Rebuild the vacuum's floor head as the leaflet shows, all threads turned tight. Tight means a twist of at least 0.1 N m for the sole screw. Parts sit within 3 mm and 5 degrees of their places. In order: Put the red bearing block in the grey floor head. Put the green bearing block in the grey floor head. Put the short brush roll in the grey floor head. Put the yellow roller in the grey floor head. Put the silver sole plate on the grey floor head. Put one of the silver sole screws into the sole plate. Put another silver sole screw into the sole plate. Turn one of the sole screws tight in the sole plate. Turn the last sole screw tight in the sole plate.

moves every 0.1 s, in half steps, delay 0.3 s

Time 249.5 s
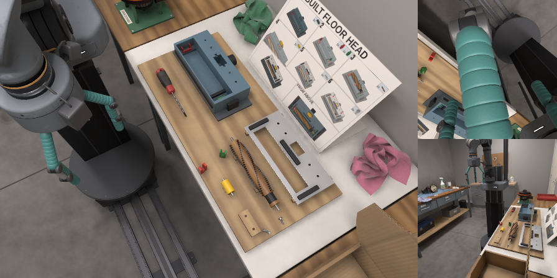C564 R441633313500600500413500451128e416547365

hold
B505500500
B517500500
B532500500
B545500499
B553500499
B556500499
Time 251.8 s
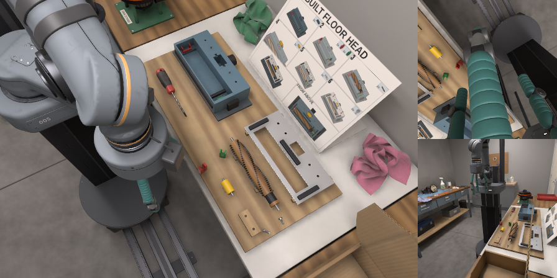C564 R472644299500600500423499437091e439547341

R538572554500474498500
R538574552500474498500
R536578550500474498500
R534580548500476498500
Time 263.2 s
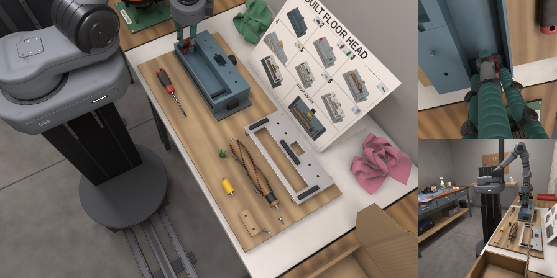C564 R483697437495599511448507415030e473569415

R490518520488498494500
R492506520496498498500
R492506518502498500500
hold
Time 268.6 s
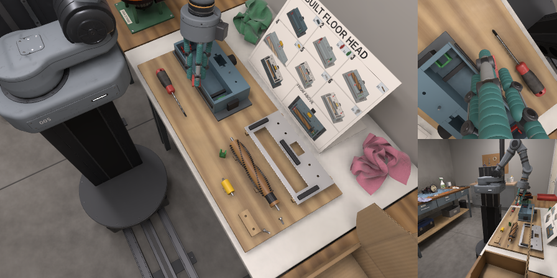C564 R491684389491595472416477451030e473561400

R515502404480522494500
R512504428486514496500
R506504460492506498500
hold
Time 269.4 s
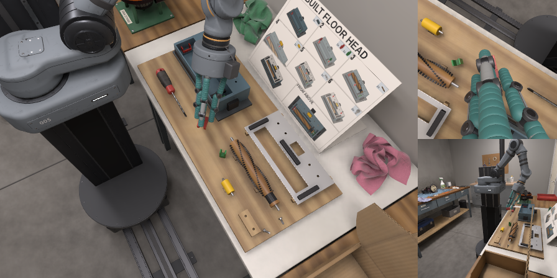C564 R496684357485587453405474482030e484565386

R500522500e502522498
R500538500e502536498
R500550500e506546500
R500548500e506546502
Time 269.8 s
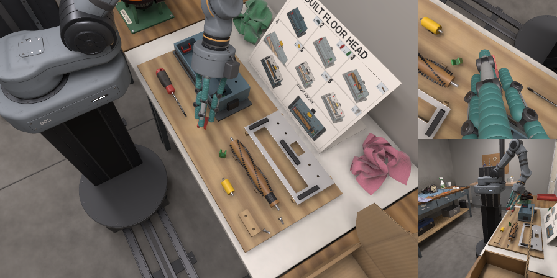C564 R496685358486587453405474481030e484566386

R500542500e502540500
R500540500e500540500
R500538500e498538500
R502536500e498538500
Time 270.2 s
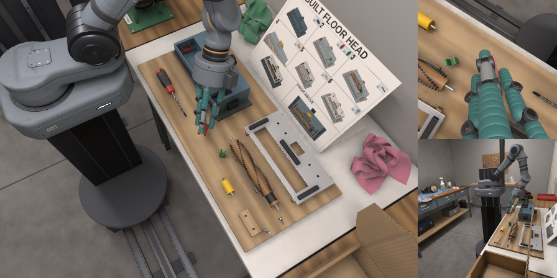C564 R496695358485587453405474482030e486575386

R500538500e498538500
R500538500e498538498
R500530500e492532498
R500514500e492518498
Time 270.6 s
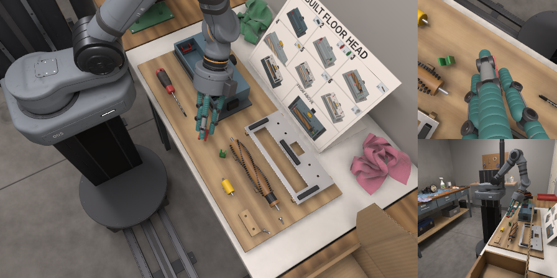C564 R496704357485587453405474482030e485583387

Re496504498
hold
hold
hold
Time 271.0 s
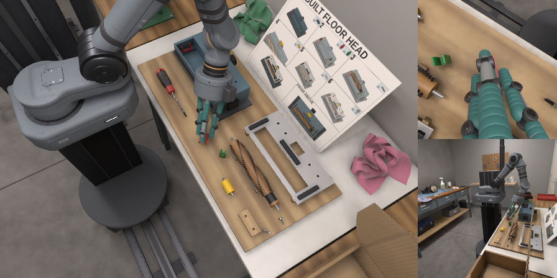C564 R496708358486587453405474481030e484590386

R502512498
R502522496
R502526494
R502524494500500498512
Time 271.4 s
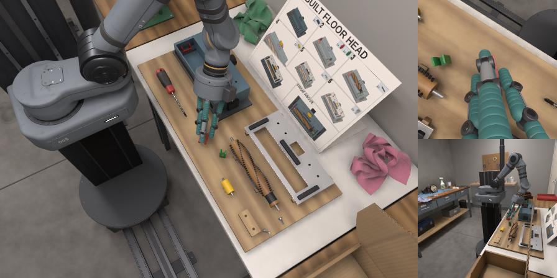C564 R496709358486587453405474482030e484590386

R502514496
R500506500
hold
hold
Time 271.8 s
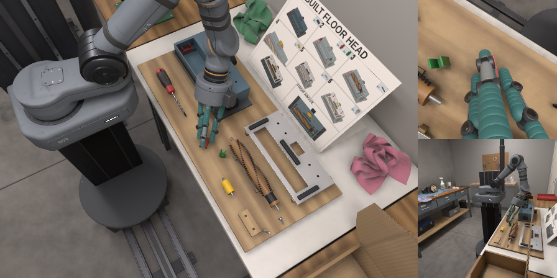C564 R496714356486587453405475482032e488594386

hold
R500480500
R500464500502498500505
R498468498516490500500
R496482492532482500500
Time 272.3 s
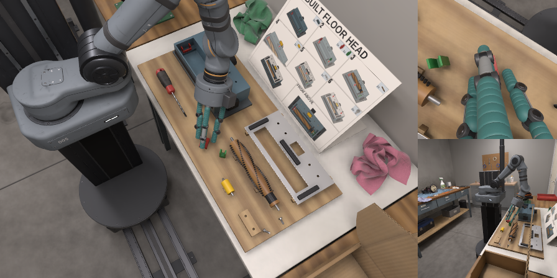C564 R496714356486587453405475482042e489594386

R498492490544476498500
R498496492548472496500
R500498496546472494500
R500498496540474492500
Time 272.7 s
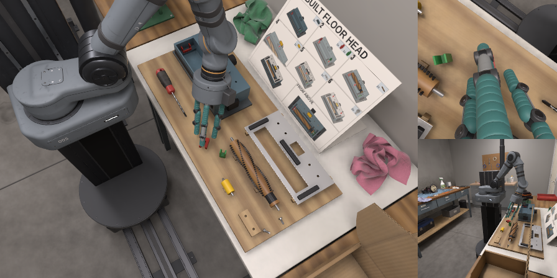C564 R496708356489592463407478472047e481586379

R502500494536476490500e479492410
R500500494534478490500
R498500492534480490500e481504406
R500498496534480488500e477510404
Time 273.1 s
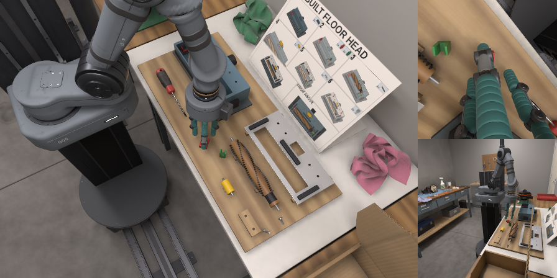C564 R496707355498600493414494449047e473580361

R500498496536476484500
R500496496538474482500e467526400
R500496496542474478500
R496494498546472474500
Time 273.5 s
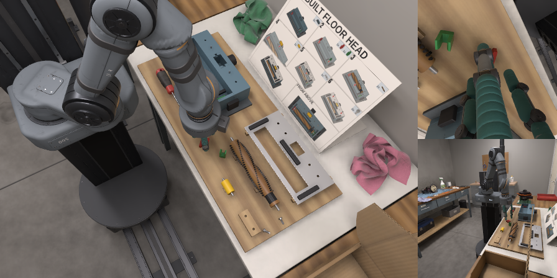C564 R496707354504599516424514437047e469580342

R500494496546472468500
R502496494546474466500
R500496492544476464500
R498494490544478462500
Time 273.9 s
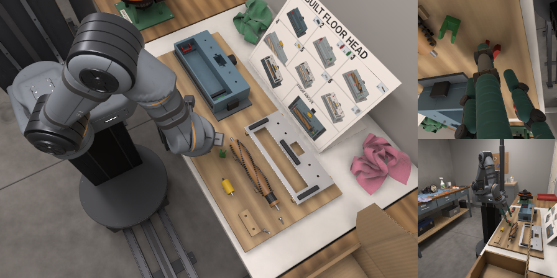C564 R495707353511590541439539431047e463587322

R498496490540482462500
R498498490534486468500
R498500492522492478500
hold
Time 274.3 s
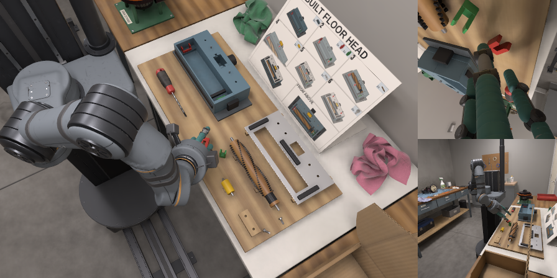C564 R495705351521564574470576442047e463601303

R498500500502500498500
hold
hold
R500504502500500500492
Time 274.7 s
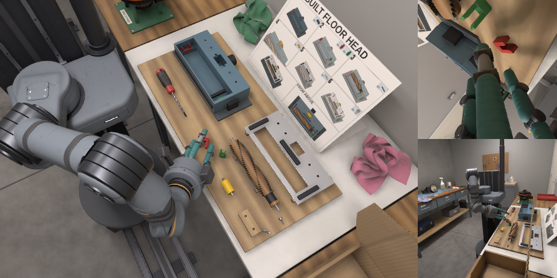C564 R495705349525547585487588455047e463613293

R502518508500498500500
R502534514498496500500
R504538514498496500500
R502534512
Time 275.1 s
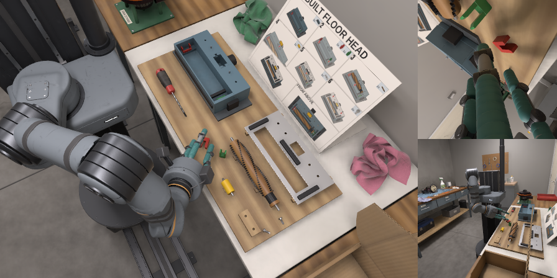C564 R494705350525547585487588455046e463614293

R500520506
hold
hold
R500498500500500502489
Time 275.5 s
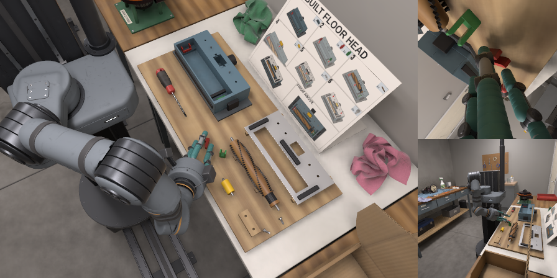C564 R495713352523547585488588454039e468620294

hold
hold
hold
hold
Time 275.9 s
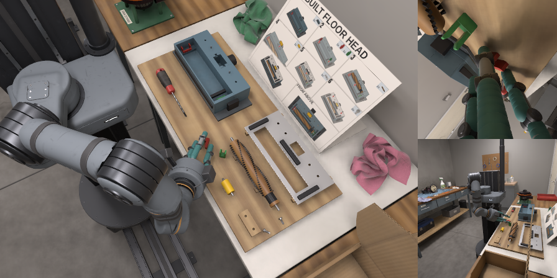C564 R495713353523547585488588454039e468621294

hold
R500486500494500502470
R502472500486502506500
R502472504472502516500
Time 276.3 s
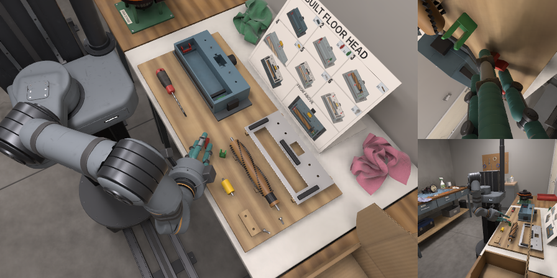C564 R495713353522547585488588454031e468621294

R504480508458504524500
R506488510450504526500
R504492510448504526500
R504494508446506528500
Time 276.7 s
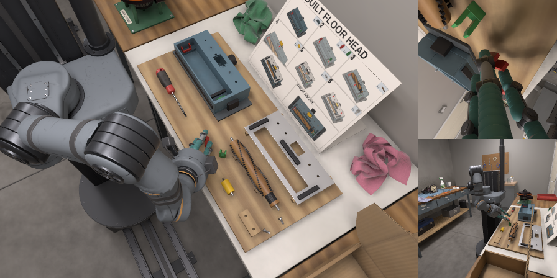C564 R495709353520558579482582445030e466609299

R506496508446506526500
R508498510448506522500
R510500510450506520500
R508502510452506520500
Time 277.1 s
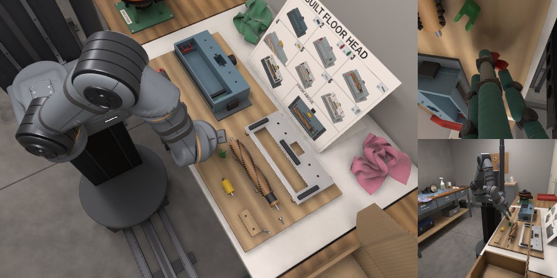C564 R496706355507588546465546418030e465590320

R506504510450508520500e545492614
R506506508446508520500
R508508510442508520500
R510508508444506516500
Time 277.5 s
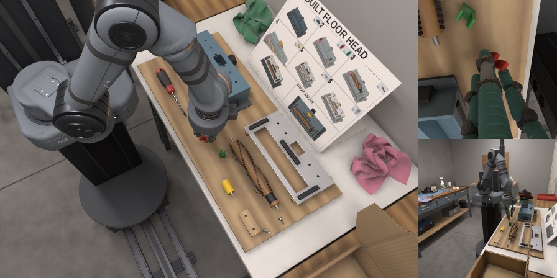C564 R497706357495599513457509410030e470583342

R508512506452504512500
R504512502466504508500
R502506500482502504500
hold
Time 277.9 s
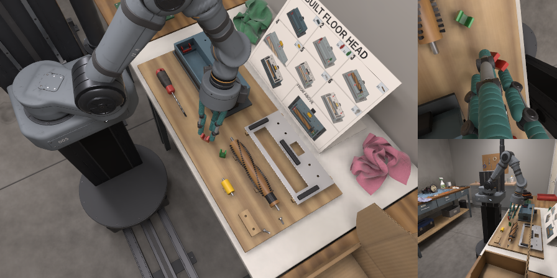C564 R499708359482595475453470417030e481587365

hold
hold
hold
hold
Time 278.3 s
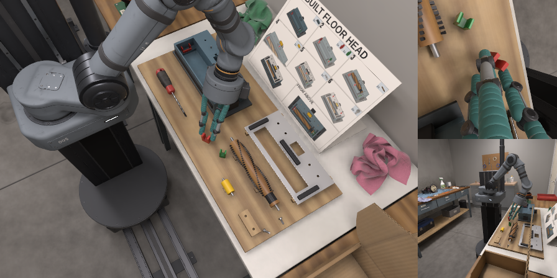C564 R500709360479591465452459422030e486592374

R500508500
R500516500
R500520500502500500500
R500518500502500500512
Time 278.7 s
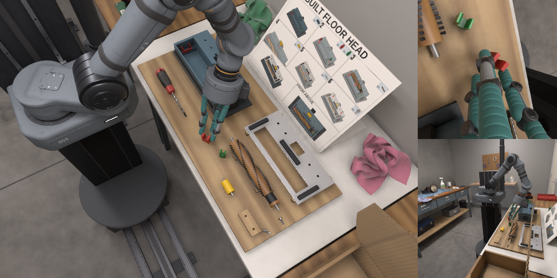C564 R500709360479591465453459422030e486592374

R498512500
hold
hold
hold
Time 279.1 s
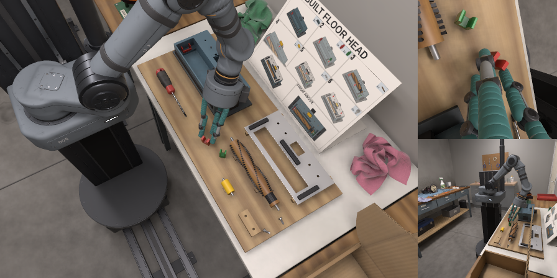C564 R500713360479591465453459422035e488594375

hold
R500482500
R500466500500502500503
R500464498502514492500
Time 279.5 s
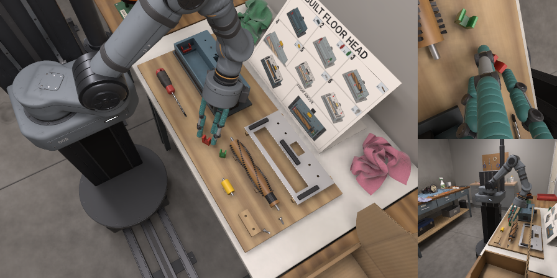C564 R499713360479591465453460422042e488594375

R498472494504528484500
R494480490506540480500
R494486490508546478500
R494490490508548476500
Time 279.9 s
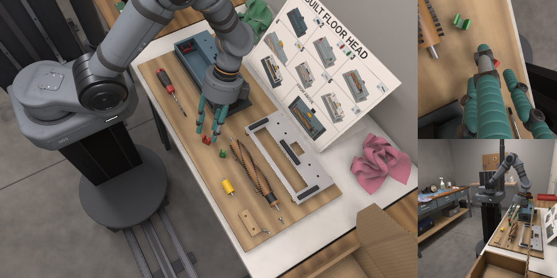C564 R500707360481593468445463425045e484590373

R494492490510550478500
R494492490512552480500
R494494488512552482500
R492496486514550484500
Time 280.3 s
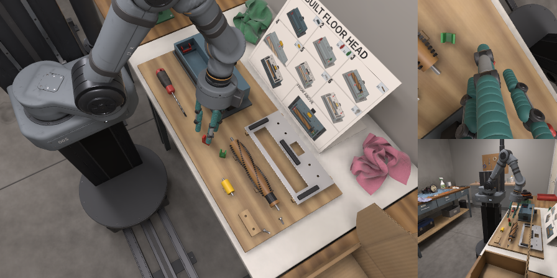C564 R498704357488597479418478447045e477584365

R490496486514550486500
R492498484514544488500
R492500486512534492500
R496500492506518496500
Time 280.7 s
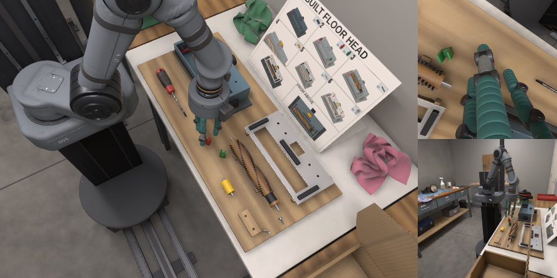C564 R497703355496600493402494481045e470580356

hold
hold
hold
hold
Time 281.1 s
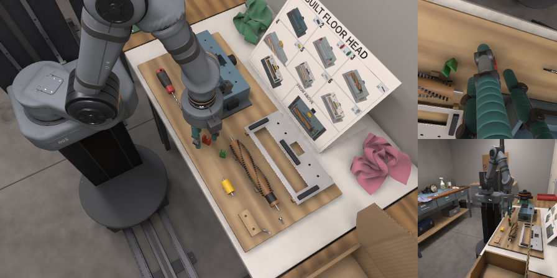C564 R495703352500600500400500502045e466578350

R500518502
R500536506
R500542504
R500534502
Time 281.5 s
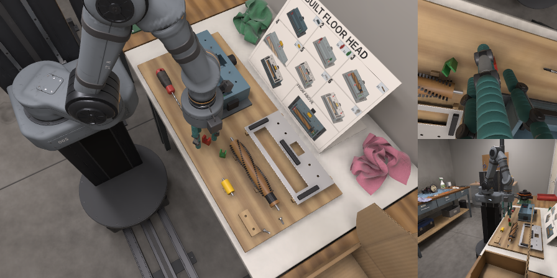C564 R496703352500600500400500502045e466578350

R498520500
hold
hold
R500498500500500500483
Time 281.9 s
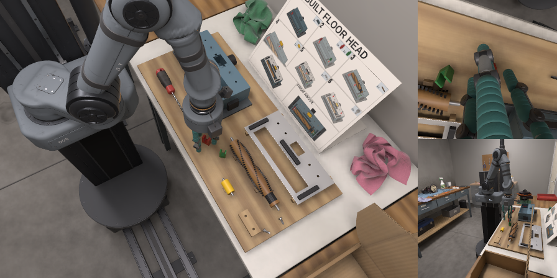C564 R495711353500600500400500502045e474582351

hold
hold
hold
hold
hold
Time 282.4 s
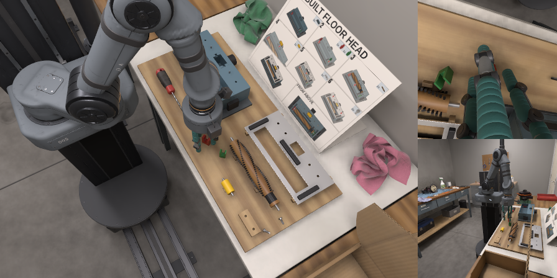C564 R495711353500600500400500502039e474582351

R500500500500500500496
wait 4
R500478510500496500490
R498456524500492500500
R492446550500484500500
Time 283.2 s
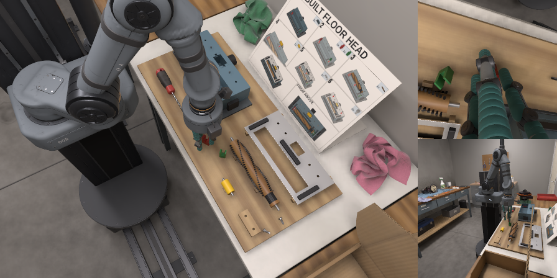C564 R495711353500600500400500502030e474582351

R487446576500476502500
R485452590500470502500
R485460598502464502500
R485468600502460502500
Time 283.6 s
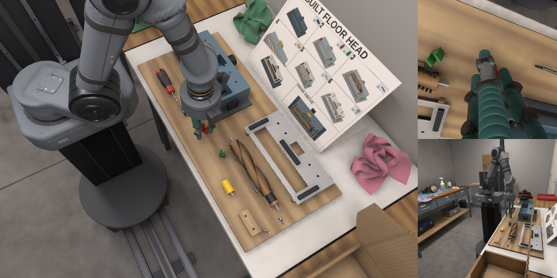C564 R494702361501600500400501493030e466578354

R483474600502460500500
R483478602502458500500
R485482604502458500500
R485486604502458502500
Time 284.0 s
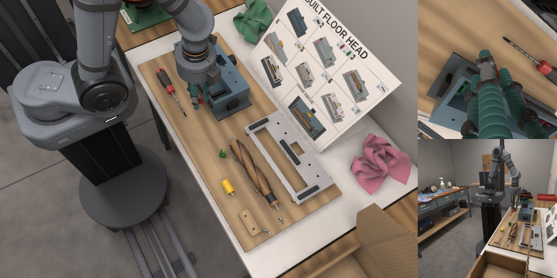C564 R491693382500600500406500466030e458574364

R485490604502458502500
R485492604502460500500
R483496604502462498500
R483502604500466500500
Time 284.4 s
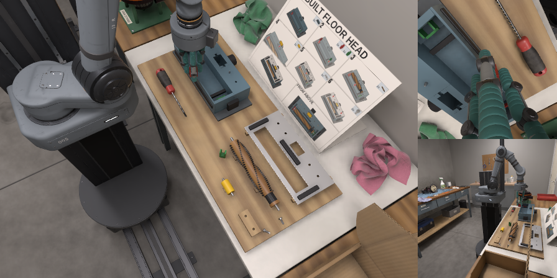C564 R487690404500600500421500438030e455574375

R485506600500470500500
R487510584502478500500
R490512564504486500500
R496508534504492500500
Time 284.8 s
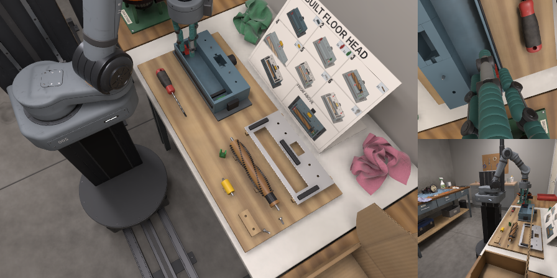C564 R484689427500600499441499419030e456577390

R500502510
hold
hold
hold
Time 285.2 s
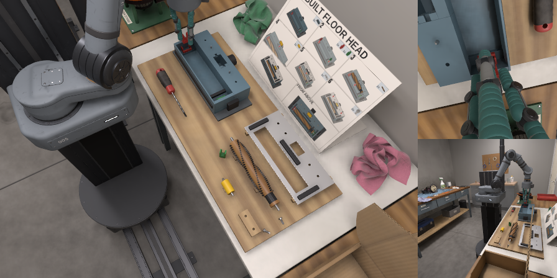C564 R482691438500600500450500414030e457580400

hold
R500508496506502504500
R502516494512502508500
R504522496512500506500
R502522500508500504500
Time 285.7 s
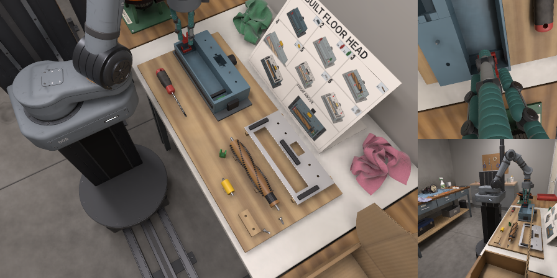C564 R482691438500600501449501414030e457580399

R498520504504500502500
R496516508504500500500
R496514506
R496516504
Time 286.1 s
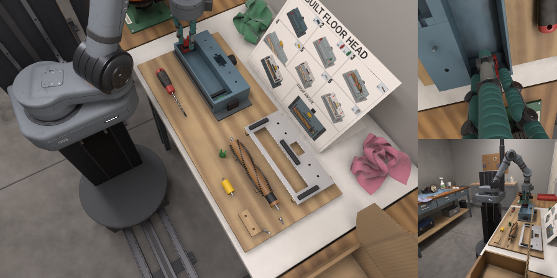C564 R482695437495600508449504414030e460581397

R498518504
R498518504496500500500
R498514504490500496500
R498512504484500492500
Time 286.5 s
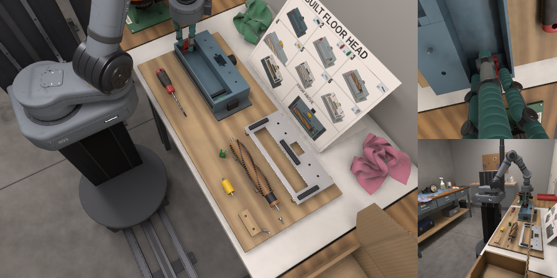C564 R481699438495599509449506414030e462582399

R498508502490500494500
R500502500496500496500
hold
hold
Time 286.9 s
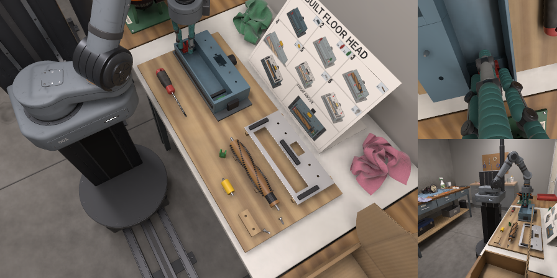C564 R481702439498600502449501414030e461584405

R502504500500500500510
R502504500500500500506
hold
hold
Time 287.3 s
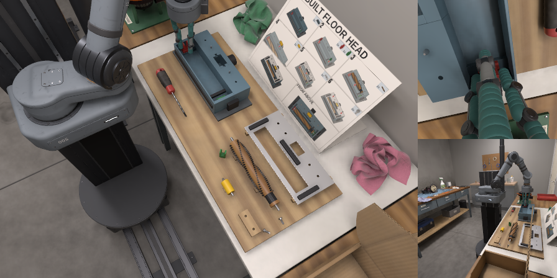C564 R481702439500600501449501414030e460584406

hold
hold
R500480496
R504462488500498500497
